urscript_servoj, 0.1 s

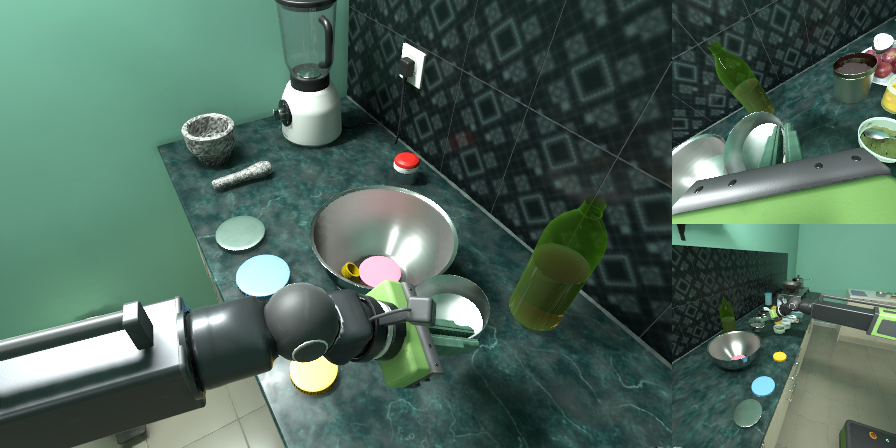R joints -79 226 -1 -34 12, 228 942 157, 16 81 -56, 94 -29 -16, 6. Torso joints 701. Camera 399 655 646, -63 35 -69, 48 88 0
servoj([-1.3853, 0.226, -0.0095, -0.5943, 0.2016])
rq_move(240)
set_torso([0.701])

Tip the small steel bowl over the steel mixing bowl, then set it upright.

servoj([-1.3820, 0.247, -0.0068, -0.7582, 0.2418])
rq_move(255)
